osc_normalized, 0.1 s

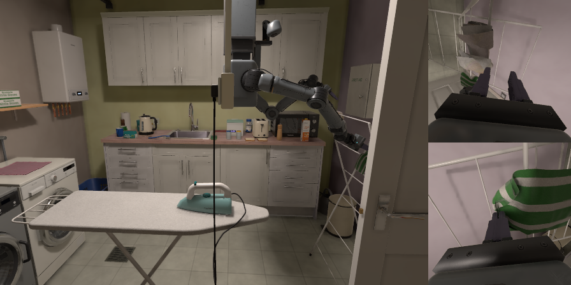R 782 -223 1100, 88 -15 -45, -44 8 -89, 2. L 683 72 1378, 74 -12 -66, 65 -11 75, 40. Base. Camera -308 -1613 1497, 9 97 -23, 100 -9 0

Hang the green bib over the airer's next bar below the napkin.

[0.036, -0.006, -0.042, 0.002, 0.033, 0.000, 0.93, -0.103, 0.015, 0.010, -0.012, -0.084, 0.000, 0.14, 0.000, 0.000, 0.000]
